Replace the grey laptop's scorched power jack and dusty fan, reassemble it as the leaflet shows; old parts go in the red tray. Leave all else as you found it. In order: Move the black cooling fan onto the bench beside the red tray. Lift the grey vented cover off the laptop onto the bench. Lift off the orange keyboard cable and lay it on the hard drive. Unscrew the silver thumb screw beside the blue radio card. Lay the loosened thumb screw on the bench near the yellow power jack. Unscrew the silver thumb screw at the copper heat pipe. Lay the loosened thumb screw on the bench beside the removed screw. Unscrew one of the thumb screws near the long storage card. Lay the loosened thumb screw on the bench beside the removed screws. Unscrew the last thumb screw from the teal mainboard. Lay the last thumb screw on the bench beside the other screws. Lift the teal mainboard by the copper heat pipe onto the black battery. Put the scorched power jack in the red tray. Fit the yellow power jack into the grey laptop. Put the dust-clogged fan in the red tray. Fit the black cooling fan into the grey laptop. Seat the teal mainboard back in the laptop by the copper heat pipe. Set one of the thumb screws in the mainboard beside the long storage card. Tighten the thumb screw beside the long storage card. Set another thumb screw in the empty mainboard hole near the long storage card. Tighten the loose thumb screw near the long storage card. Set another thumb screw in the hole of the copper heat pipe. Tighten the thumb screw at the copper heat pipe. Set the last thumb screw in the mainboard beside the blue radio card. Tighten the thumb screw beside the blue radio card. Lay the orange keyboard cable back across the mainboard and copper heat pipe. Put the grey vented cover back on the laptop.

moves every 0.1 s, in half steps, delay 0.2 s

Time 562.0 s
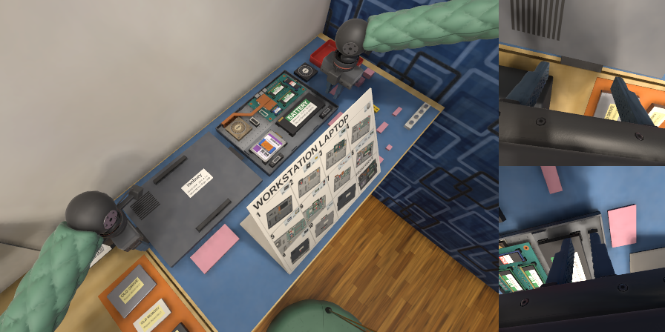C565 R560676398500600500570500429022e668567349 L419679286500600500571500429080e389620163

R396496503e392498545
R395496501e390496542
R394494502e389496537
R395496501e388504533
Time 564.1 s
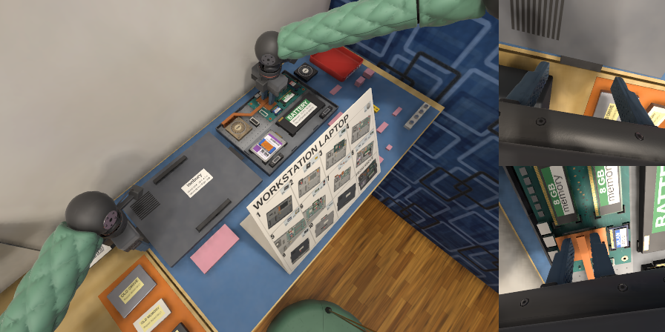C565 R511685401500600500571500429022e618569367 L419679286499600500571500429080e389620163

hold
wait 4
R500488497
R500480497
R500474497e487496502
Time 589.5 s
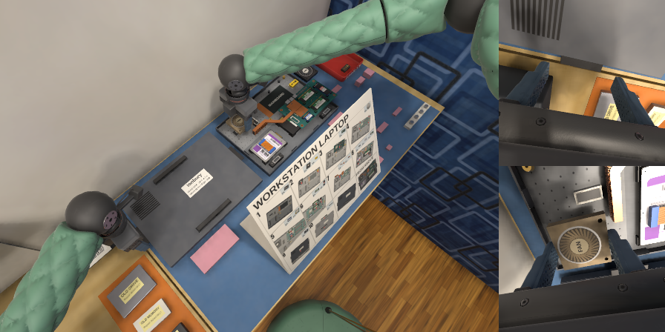C565 R488680377500600500571500429062e605576368 L419679286500600500571500429080e389620163

R583496568e547508493
R582498569e544502493
R580498568
R579494569
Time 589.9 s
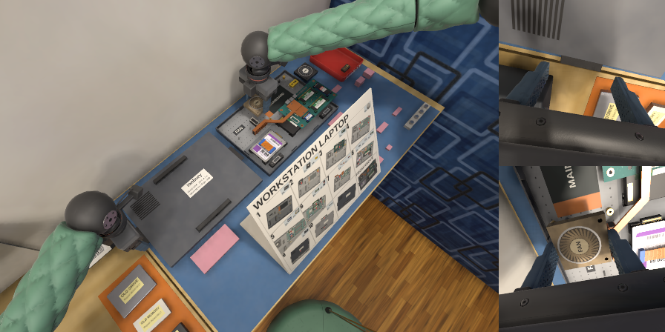C565 R504676391500600500571500429062e618572367 L419679286499600500571500429080e390619163

R582494569
R584498570500502500500e533502491
R583496568e523500494
R583494571e518502494
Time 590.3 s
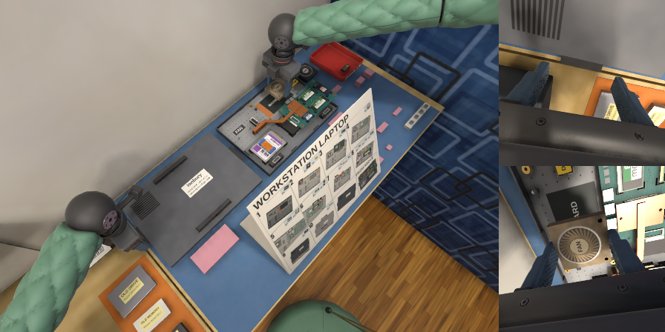C565 R520676405500600500571500429062e631573364 L419679286500600500571500429080e389620163

R582496569e520508493
R580498568e514512495
R582496569e509508496
R580492568e502502499
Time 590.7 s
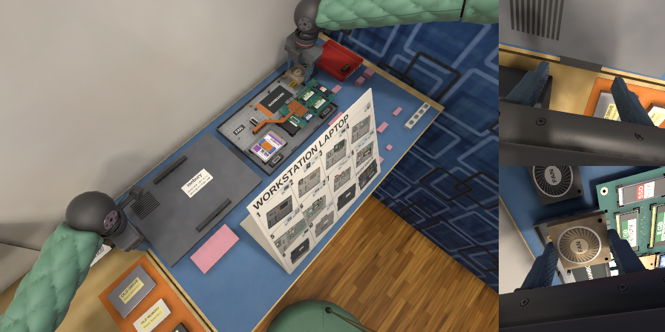C565 R540677423499600499570500429062e640572362 L419680286499600500571500429080e389620163

R583496568e499506498
R582496569e494512502
R582496569501502502500e490510503
R578498565
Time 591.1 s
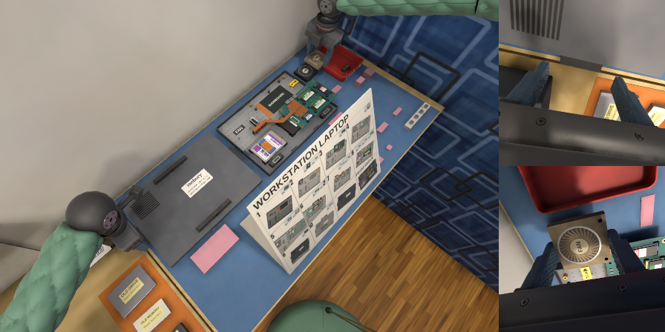C565 R557676439499600499570500429062e645573360 L419679286499600500571500429080e390619163

R558512547
R538532529
R514520512502500499500
R504504499
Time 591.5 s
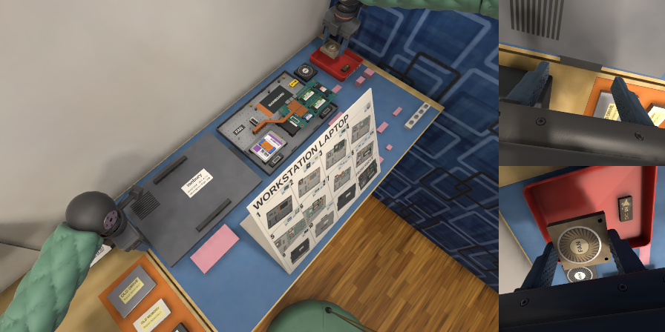C565 R571678451498600499570500428062e646574359 L419679286499600500571500429080e390619163

hold
hold
hold
hold
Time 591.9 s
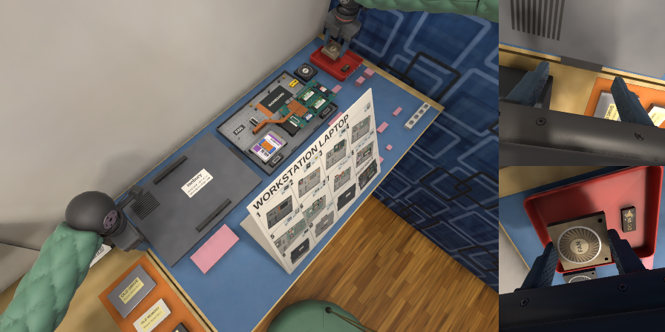C565 R573682453499600499570500428062e646576360 L419679286500600500571500429080e390619162

R499524498499500498500
R497548500
R499546498
R500528497502500499500
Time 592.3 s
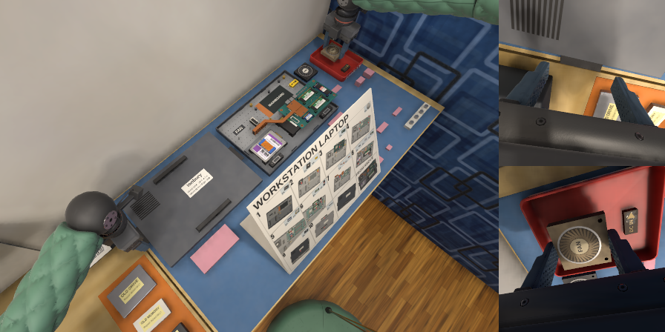C565 R573685453499600499570500428062e644577360 L419679286499600500571500429080e390619163

R502510496
hold
hold
hold
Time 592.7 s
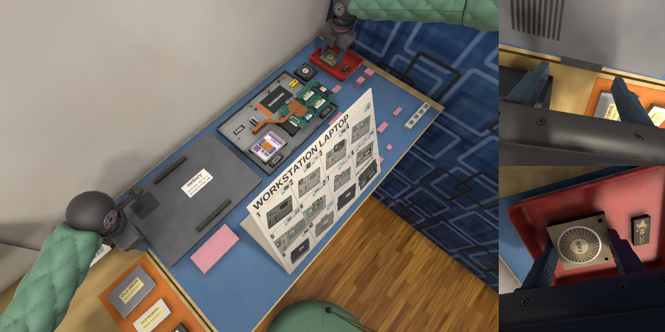C565 R573691453500600499570500428062e641580361 L419679286499600500571500429080e390619163

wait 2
R500498497500500500510
hold
R500496497
hold
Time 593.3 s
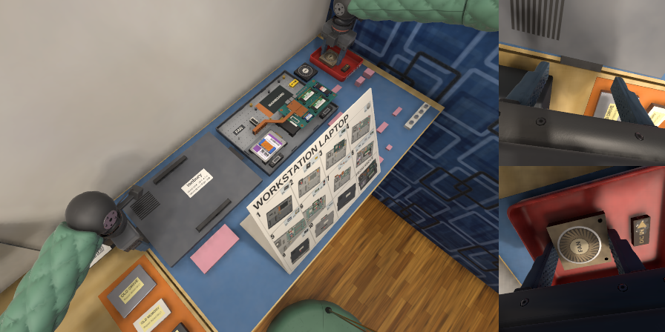C565 R573691453500600499570500428062e641580361 L419679286500600500571500429080e390619163

hold
R499494496
hold
R500492497
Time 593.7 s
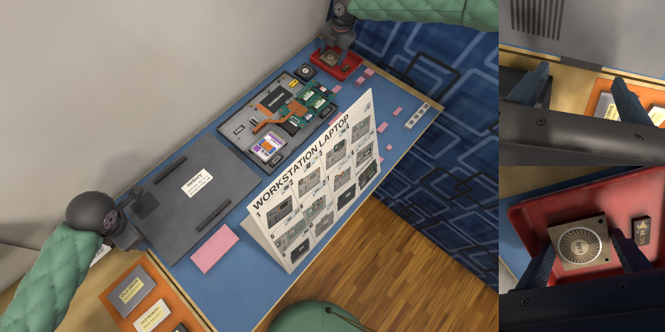C565 R573692454500600499570499428072e641580361 L419679286499600500571500429080e390619163

R500478497
R500456497
R495438493e492484506
R485428486e493478505
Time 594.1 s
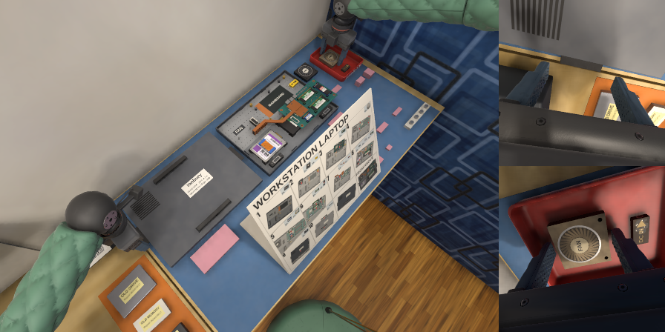C565 R573690453500600499570499428072e642580361 L419679286499600500571500429080e390619162

R461436474e488482504
R433462457500498500500e471496511
R417486449e457504516
R412496445e453508517
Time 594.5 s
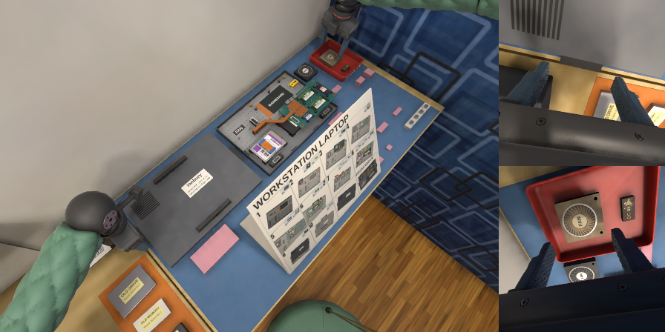C565 R569677451500600499570500428072e645574360 L419679286499600500571500429080e390619162

R426506452502500499500e452506515
R448524466
R475528479
R493516490
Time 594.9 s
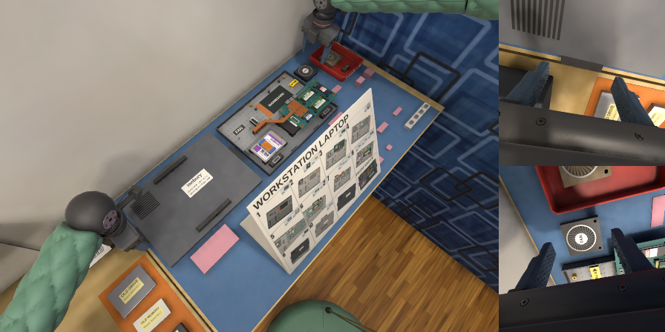C565 R551676440500600500570500429072e640573362 L419679286500600500571500429080e390619163

hold
hold
R499494496
hold
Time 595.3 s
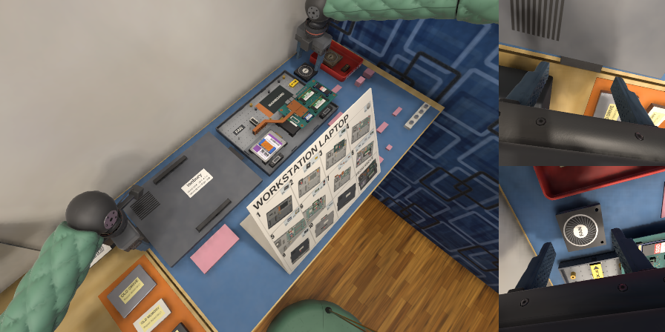C565 R548681438500600500570500429072e638575362 L419679286499600500571500429080e390618163

hold
R500494497
hold
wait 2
R500512497e479526505 Le500514514
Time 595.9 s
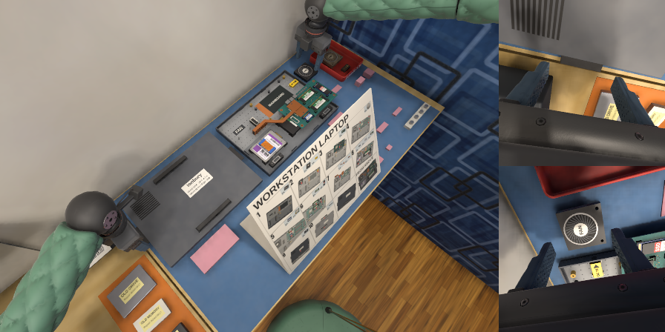C565 R548680438500600500570500429072e638575362 L419679286499600500571500429080e390618163

R502528496e475532506
R502538496e470528507
R500532497
R501532494
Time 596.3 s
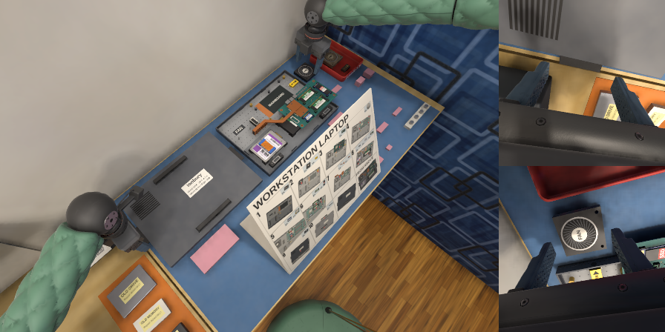C565 R548685438500600500570500429072e638578362 L419679286500600500571500429080e390620163

R499522496
R500510497
hold
hold
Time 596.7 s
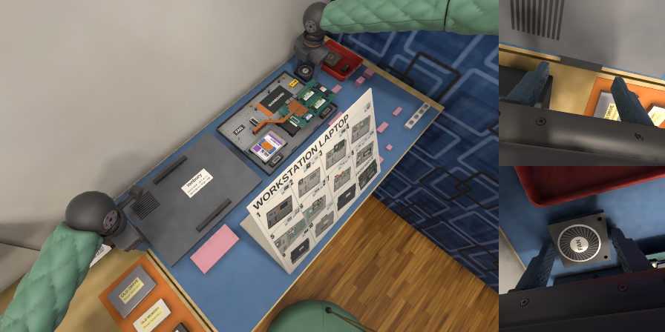C565 R548692438500600500570500429072e635580363 L419679286499600500571500429080e389619163

R500496497500500500478
hold
hold
hold
hold
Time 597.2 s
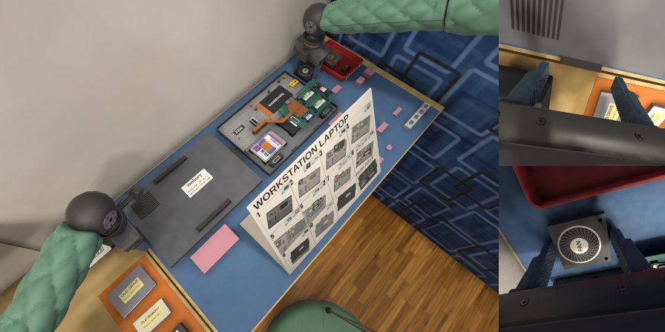C565 R548692438500600500570500429070e635581363 L419679286499600500571500429080e389619163

hold
R500484497
R500468497
R500440497
R498418494e503478500
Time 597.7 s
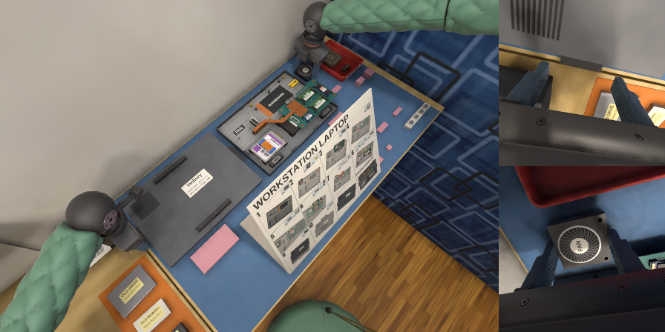C565 R548691438500600500570500429062e635580362 L419679286500600500571500429080e389619163

R490412485e500476503
R476420473e491476504
R453448452
R433472434
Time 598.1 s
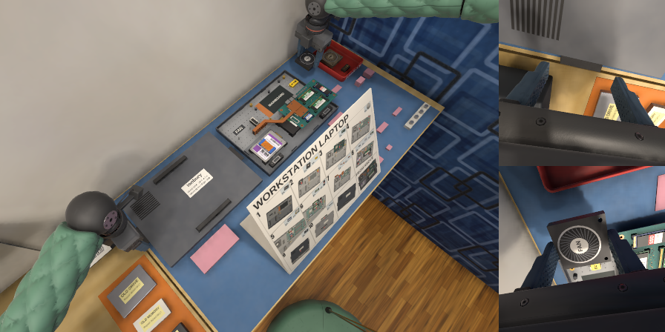C565 R547675436500600500570500429062e640575362 L419679286499600500571500429080e389620163

R426492425500498500500
R423494423e452504515
R423496420e447502516
R425494423e444506515
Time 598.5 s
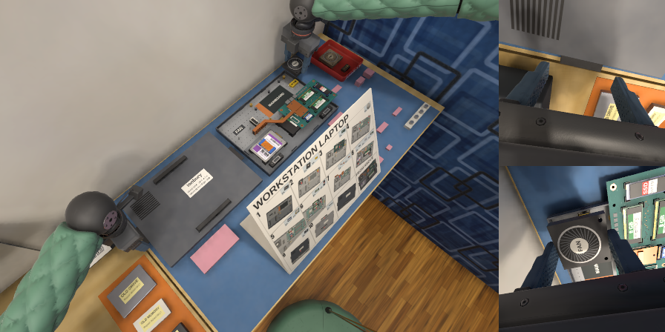C565 R532670422500600500571500429062e638573362 L419679286500600500571500429080e390619163

R423496420498500501500e440506516
R425496423
R424496421
R424494421
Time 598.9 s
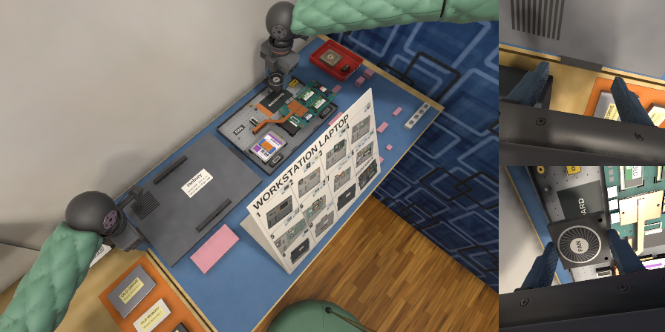C565 R516670405500600500571500429062e630572364 L419679286499600500571500429080e390619163

R425496423e428510512
R424498421500498500500e420504513
R430502427
R437512432
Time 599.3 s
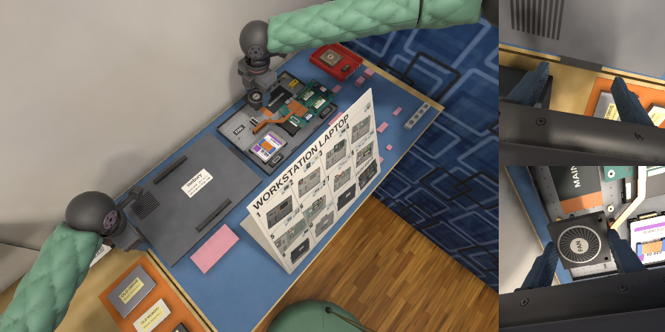C565 R500670389500600500571500429062e620573367 L419679286499600500571500429080e389619163

R453524452
R471540467
R487550482498500501500e456530500
R494552492e463524500
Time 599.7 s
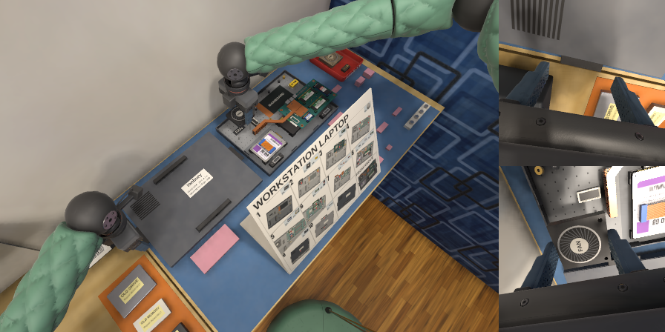C565 R488675377500600500571500430062e608575368 L419679286500600500571500429080e389620163

R499532496500500500500e470520499
R499508496
hold
hold
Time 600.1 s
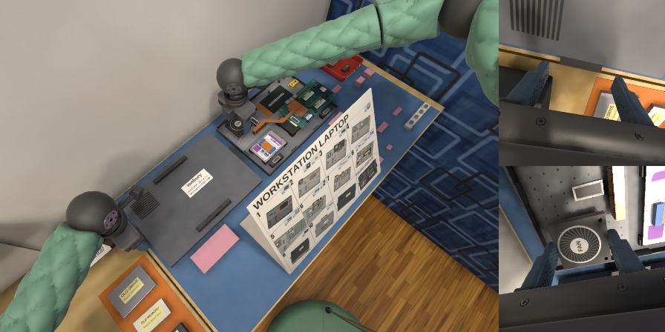C565 R486684375500600499571499430062e603579368 L419679286499600500571500429080e390619163

R502504499
R502510499502500499500
R500508497
hold
hold
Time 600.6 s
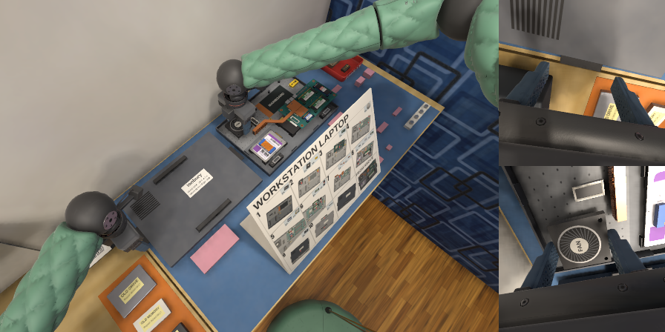C565 R486685375500600499571499430062e603580368 L419679286499600500571500429080e390619163

hold
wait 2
R502498499
hold
hold
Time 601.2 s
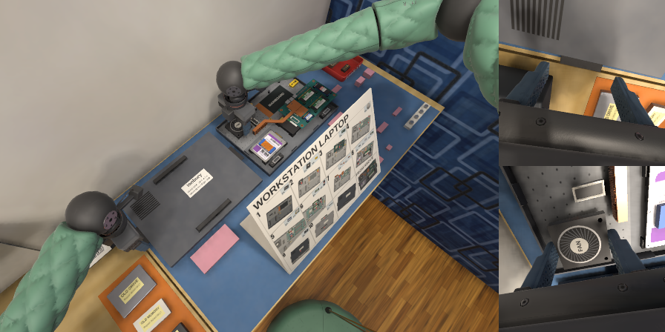C565 R486686375500600500571499430062e603580368 L419679286499600500571500429080e390619163

hold
R500502497
R500510497
R500514497
R500512497
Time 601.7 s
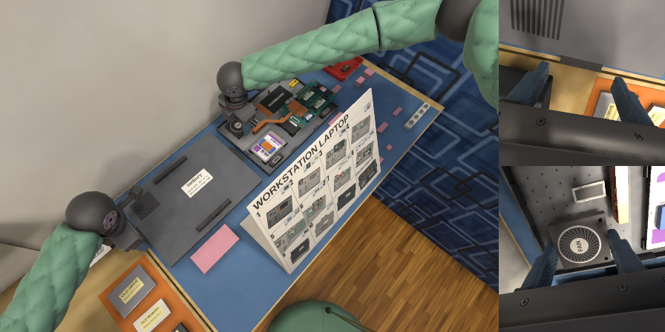C565 R486687375500600500571499430062e603580367 L419679286499600500571500429080e390619163

hold
hold
hold
R500498497500500500510
hold
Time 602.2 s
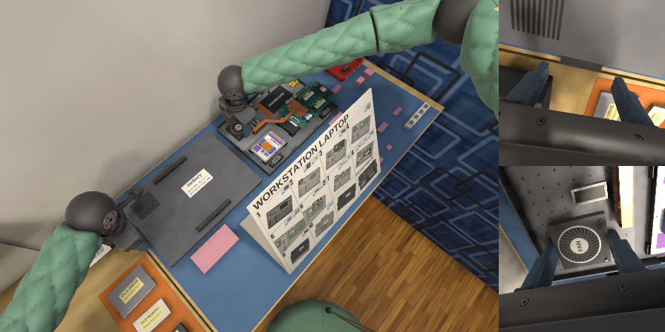C565 R486689375500600500571499430062e602582367 L419679286499600500571500429080e390619163

hold
hold
R500496497
R500494497
hold
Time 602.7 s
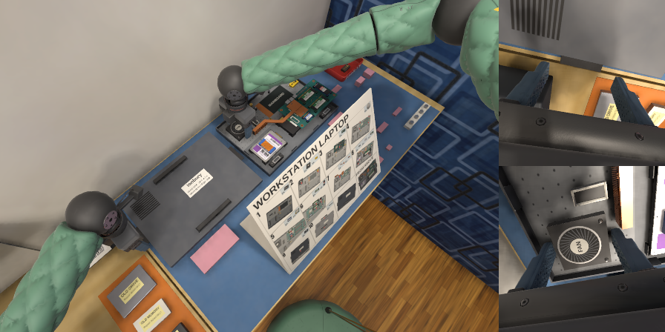C565 R486690375500600500571499430072e602582367 L419679286499600500571500429080e390619163

R500492497
R500490497
R500478497
R502462499
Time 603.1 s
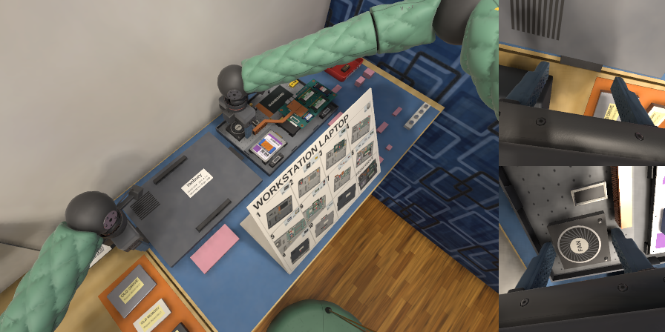C565 R486689375500600500571499430072e602582367 L419679286499600500571500429080e390619163

R514442502e504478502
R533434508500500500460
R562454517500500500460
R587478526500500500460
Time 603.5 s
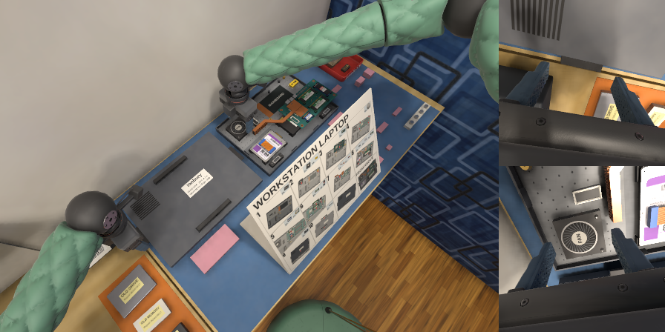C565 R488682376500600500571499430072e605578368 L419679286500600500571500429080e390619163

R601494531500500500478e573498489
R602498533e568492488
R599498532
R599494532
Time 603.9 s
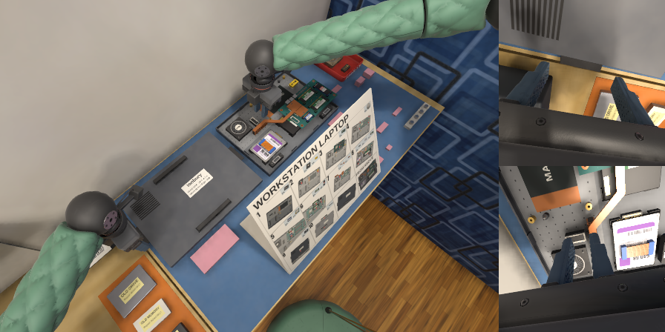C565 R507676382500600500571500430020e623575366 L419679286499600500571500429080e390619163

R598496531502500499500
R597500529
R572516522e535500487
R544530513
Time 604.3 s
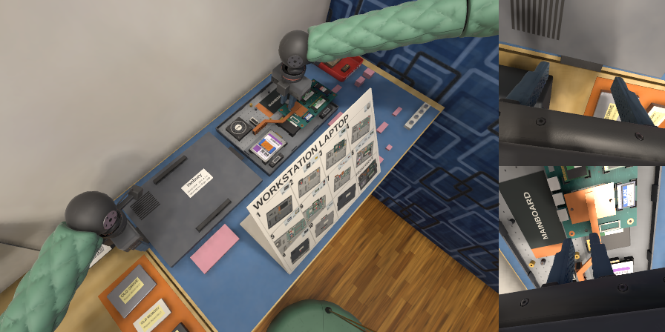C565 R529676390500600500571500430020e641574361 L419679286500600500571500429080e389620163

R518522504
hold
hold
hold
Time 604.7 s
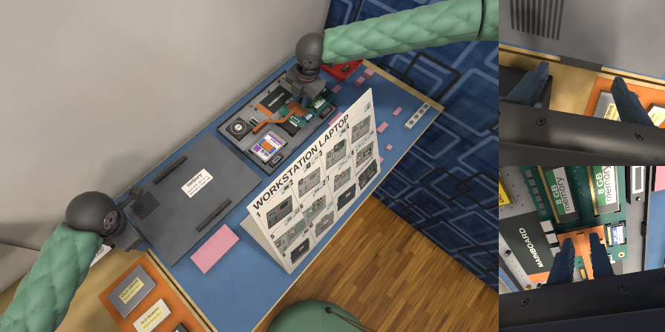C565 R537681393500600500571500430020e648574359 L419679286500600500571500429080e390619163

R501500494
R499506496500502500500
R499512498
R499512498
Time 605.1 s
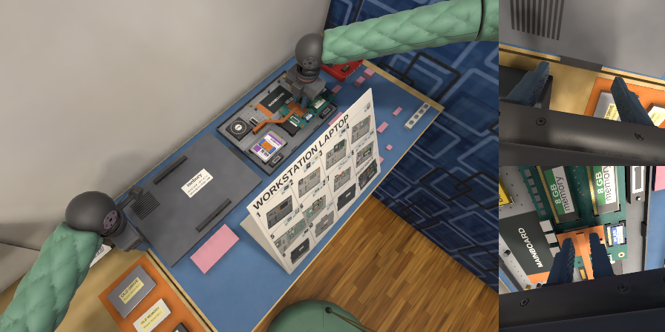C565 R537682393500600500571500430020e648574359 L419679286499600500571500429080e389619163

R500506497
hold
R500496497501500502480
hold
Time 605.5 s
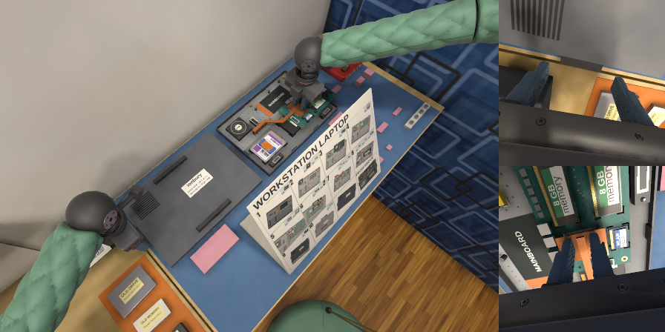C565 R537684393500600500571500429020e647575359 L419679286500600500571500429080e390619163

hold
hold
hold
hold
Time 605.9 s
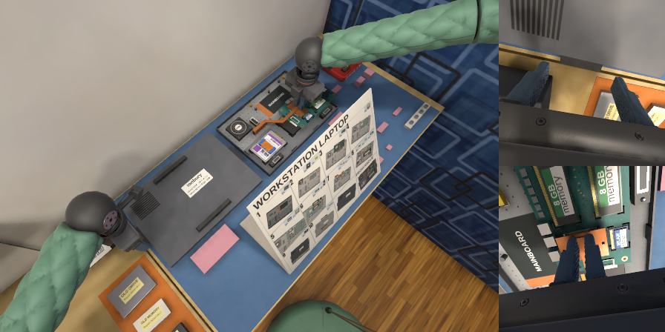C565 R537684393500600500571500429009e647575359 L419679286499600500571500429080e389619163

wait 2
R500490497
R500484497
R500480497
R498480497
R484476502
